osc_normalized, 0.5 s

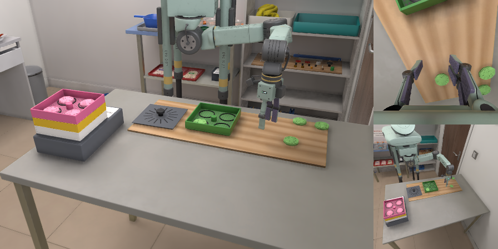R 637 329 78, 0 -1 -100, -89 46 0, 60. Base. Camera 1719 247 656, -86 -16 -49, -17 99 -2

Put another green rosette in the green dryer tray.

[0.106, 0.484, -0.132, 0.000, 0.002, 0.334, 0.00, 0.000, 0.000, 0.000]
